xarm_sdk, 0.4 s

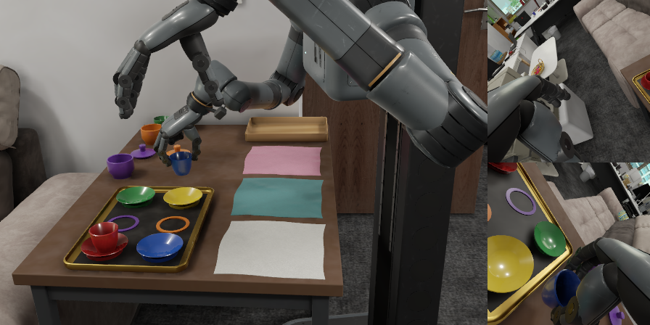R 440 -108 89, -2 -22 -98, 100 7 -4, 48, tips 17 14 123, 26 79 124, 6 78 124, -14 42 56. L 415 442 389, 0 0 -100, -100 0 0, 96, tips 17 13 122, 29 -106 123, 6 -107 125, -18 -107 121. Base. Camera 377 1150 584, -7 -92 -38, -99 9 -4
right.set_servo_cartesian([439.6, -108.4, 89.2, -177.9, 12.3, 94.7])
right.set_gripper_position(427)
right.move_thumb(16.7, 13.6, 123.3)
right.move_index(26.5, 78.6, 124.1)
right.move_middle(5.6, 78.1, 124.2)
right.move_ring(-13.5, 42.4, 56.3)
left.set_servo_cartesian([415.4, 442.1, 388.8, -180.0, 0.0, -90.0])
left.set_gripper_position(850)
left.move_thumb(16.9, 12.7, 121.9)
left.move_index(29.1, -106.0, 123.5)
left.move_middle(5.6, -106.9, 124.6)
left.move_ring(-18.0, -107.0, 121.0)
base.move(0.0, 0.0, 0.0)

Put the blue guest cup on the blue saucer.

right.set_servo_cartesian([452.8, -20.0, 88.7, -178.0, 12.2, 101.7])
right.set_gripper_position(295)
right.move_thumb(17.6, 24.6, 122.3)
right.move_index(25.5, 72.6, 123.5)
right.move_middle(5.6, 72.8, 123.3)
right.move_ring(-13.4, 42.4, 56.2)
left.set_servo_cartesian([415.4, 442.2, 388.7, -180.0, 0.0, -90.0])
